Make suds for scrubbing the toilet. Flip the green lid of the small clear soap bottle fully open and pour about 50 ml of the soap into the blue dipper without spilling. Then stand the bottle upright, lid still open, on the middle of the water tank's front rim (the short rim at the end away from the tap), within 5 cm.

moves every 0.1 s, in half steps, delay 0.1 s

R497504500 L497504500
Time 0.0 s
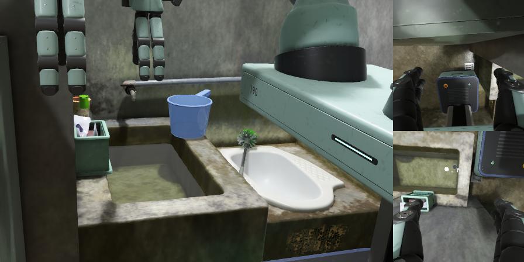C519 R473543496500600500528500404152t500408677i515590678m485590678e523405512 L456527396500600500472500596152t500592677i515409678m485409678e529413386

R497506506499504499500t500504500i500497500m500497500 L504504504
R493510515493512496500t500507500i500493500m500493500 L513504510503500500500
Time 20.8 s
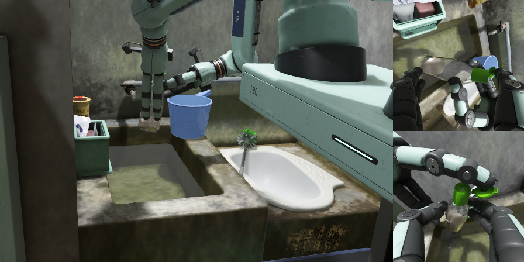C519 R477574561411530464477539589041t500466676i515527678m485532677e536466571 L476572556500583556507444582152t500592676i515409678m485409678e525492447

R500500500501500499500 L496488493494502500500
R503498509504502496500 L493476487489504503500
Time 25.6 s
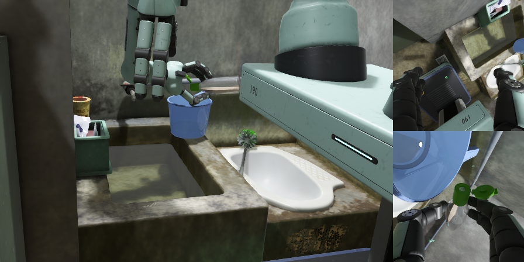C519 R513583623580526553491417555041t500466676i515526678m485532677e475494536 L485537456500596526514474595152t500592677i515409678m485409678e534412396

R497496500496500482500
R496498501497500486500
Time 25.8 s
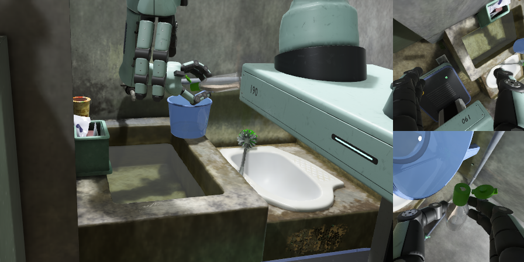C519 R513582623582522553485419557041t500466676i515526678m485532677e475496536 L485537456500596526514474595152t500592677i515409678m485409678e534412396

R496498501497500491500
R499500501499500496500
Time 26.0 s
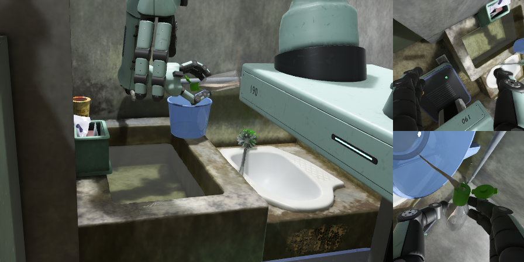C519 R513581624583519553482420557041t500466676i515526678m485532677e475499536 L485537456500597526514474595152t500592677i515409678m485409678e534412396

R500502500500500497500
hold
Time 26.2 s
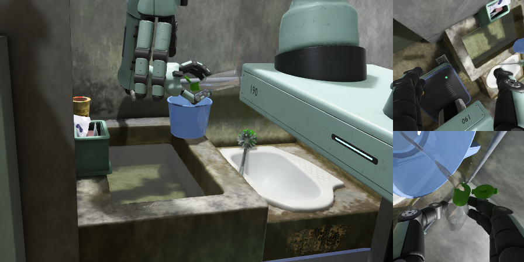C519 R513581624583518553481421558041t500466676i515526678m485532677e475499536 L485537456500596526514474595152t500592677i515409678m485409678e534412396

hold
hold
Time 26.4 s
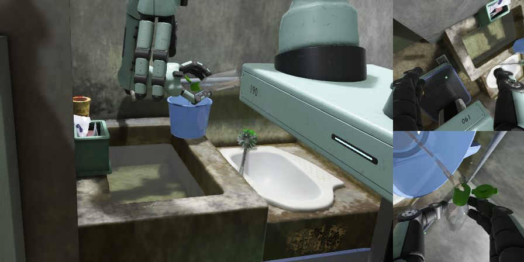C519 R513581623583518553481421558041t500466676i515526678m485532677e475500536 L485537456500597526514474595152t500592677i515409678m485409678e534412396

hold
hold
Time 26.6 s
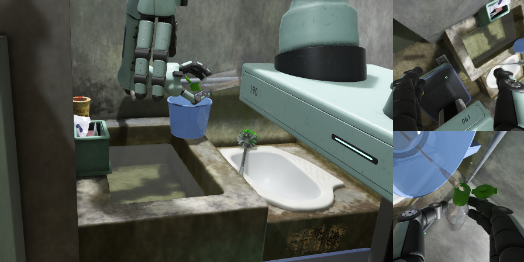C519 R513581623583518553481421558041t500466676i515526678m485532677e475500536 L485537456500597526514474595152t500592677i515409678m485409678e534412396

hold
hold
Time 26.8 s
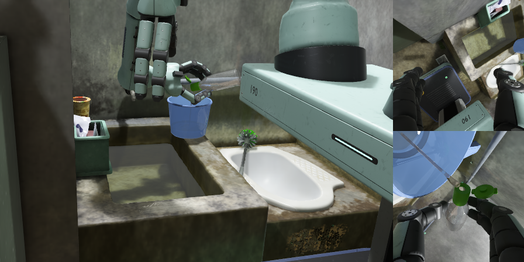C519 R513581623583518553481421558041t500466676i515526678m485532677e475500536 L485537456500597526514474595152t500592677i515409678m485409678e534412396

hold
hold
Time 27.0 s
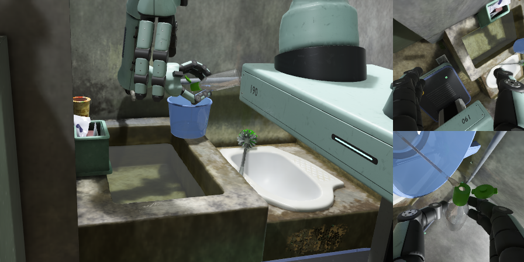C519 R513581623583518553481421558041t500466676i515526678m485532677e475500536 L485537456500597526514474595152t500592677i515409678m485409678e534412396

hold
hold
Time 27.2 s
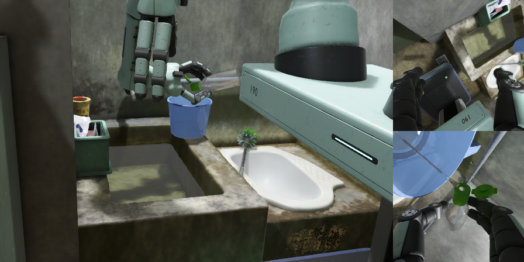C519 R513581623583518553481421558041t500466676i515526678m485532677e475500536 L485537456500597526514474595152t500592677i515409678m485409678e534412396

hold
hold
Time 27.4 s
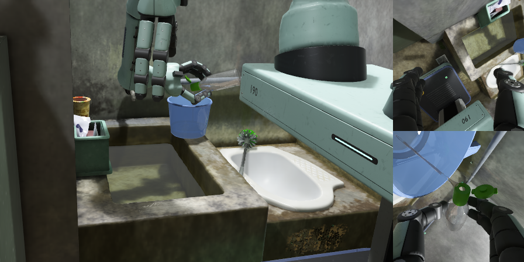C519 R513581623583518553481421558041t500466676i515526678m485532677e475500536 L485537456500597526514474595152t500592677i515409678m485409678e534412396

hold
hold
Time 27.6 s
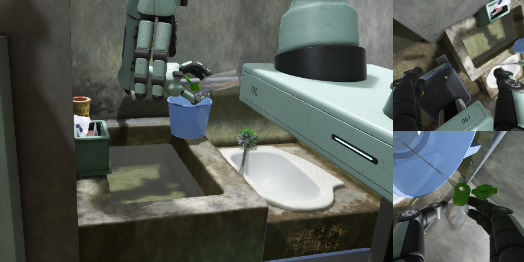C519 R513581623583518553481421558041t500466676i515526678m485532677e475500536 L485537456500597526514474595152t500592677i515409678m485409678e534412396

hold
hold
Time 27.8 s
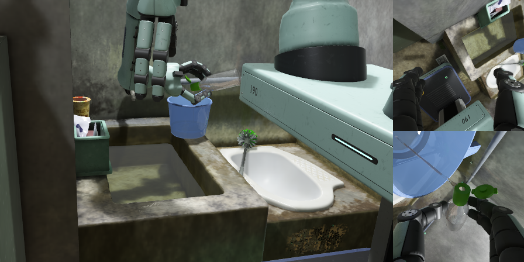C519 R513581623583518553481421558041t500466676i515526678m485532677e475500536 L485537456500597526514474595152t500592677i515409678m485409678e534412396

hold
hold
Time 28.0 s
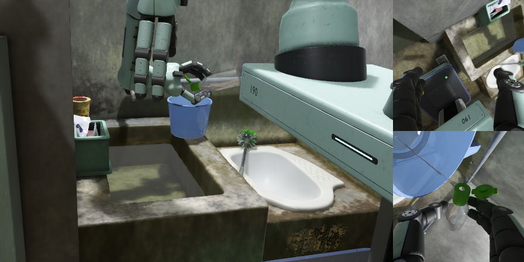C519 R513581623583518553481421558041t500466676i515526678m485532677e475500536 L485537456500597526514474595152t500592677i515409678m485409678e534412396

hold
hold
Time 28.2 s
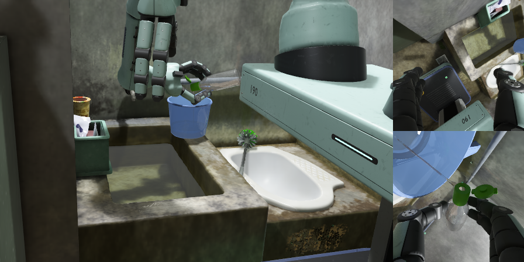C519 R513581623583518553481421558041t500466676i515526678m485532677e475500536 L485537456500597526514474595152t500592677i515409678m485409678e534412396

hold
hold
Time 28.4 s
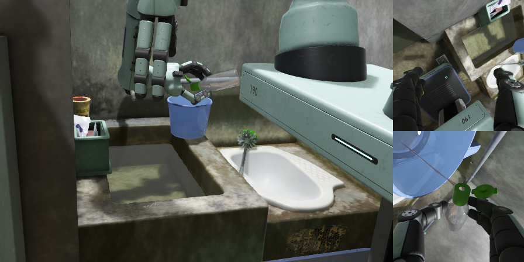C519 R513581623583518553481421558041t500466676i515526678m485532677e475500536 L485537456500597526514474595152t500592677i515409678m485409678e534412396

hold
hold
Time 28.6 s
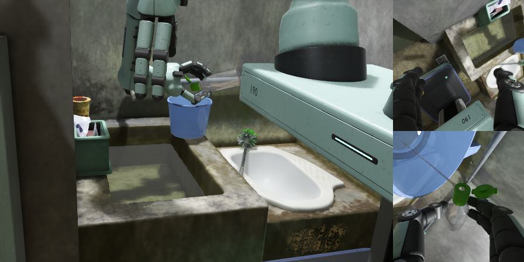C519 R513581623583518553481421558041t500466676i515526678m485532677e475500536 L485537456500597526514474595152t500592677i515409678m485409678e534412396

hold
hold
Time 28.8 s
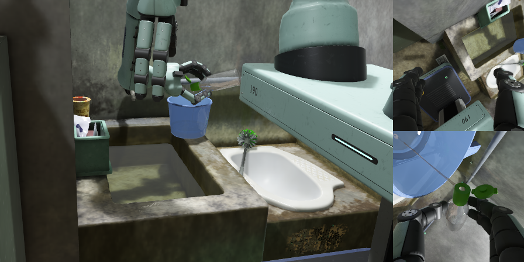C519 R513581623583518553481421558041t500466676i515526678m485532677e475500536 L485537456500597526514474595152t500592677i515409678m485409678e534412396

hold
hold
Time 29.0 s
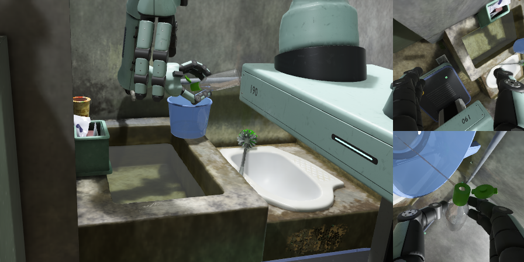C519 R513581623583518553481421558041t500466676i515526678m485532677e475500536 L485537456500597526514474595152t500592677i515409678m485409678e534412396

hold
hold
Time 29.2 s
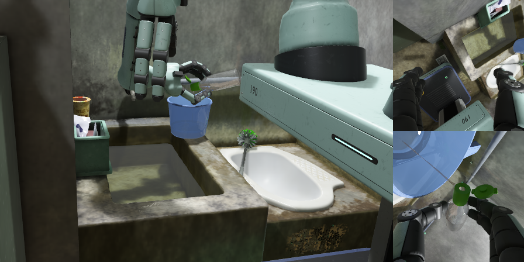C519 R513581623583518553481421558041t500466676i515526678m485532677e475500536 L485537456500597526514474595152t500592677i515409678m485409678e534412396

hold
hold
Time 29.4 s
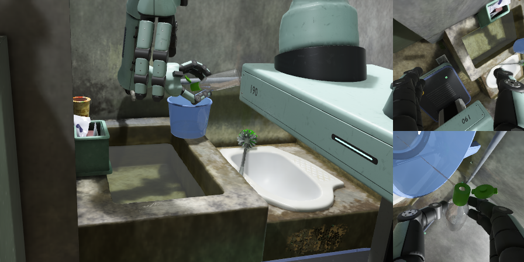C519 R513581623583518553481421558041t500466676i515526678m485532677e475500536 L485537456500597526514474595152t500592677i515409678m485409678e534412396

hold
hold
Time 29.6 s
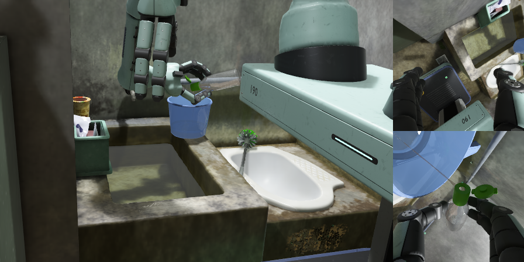C519 R513581623583518553481421558041t500466676i515526678m485532677e475500536 L485537456500597526514474595152t500592677i515409678m485409678e534412396

hold
hold
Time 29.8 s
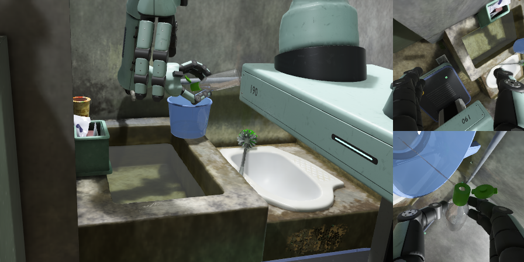C519 R513581623583518553481421558041t500466676i515526678m485532677e475500536 L485537456500597526514474595152t500592677i515409678m485409678e534412396

hold
hold
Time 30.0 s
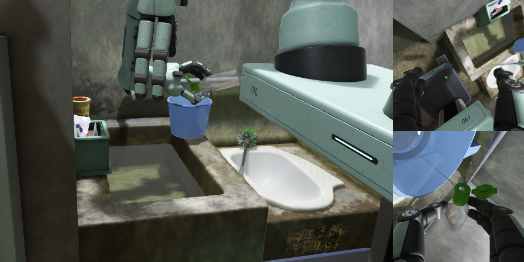C519 R513581623583518553481421558041t500466676i515526678m485532677e475500536 L485537456500597526514474595152t500592677i515409678m485409678e534412396

hold
hold
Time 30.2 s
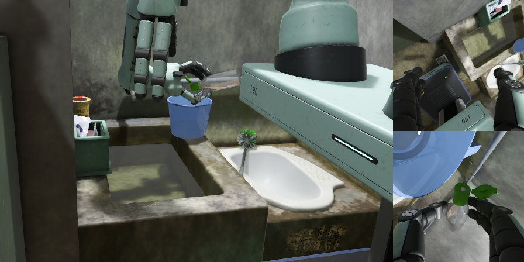C519 R513581623583518553481421558041t500466676i515526678m485532677e475500536 L485537456500597526514474595152t500592677i515409678m485409678e534412396

hold
hold
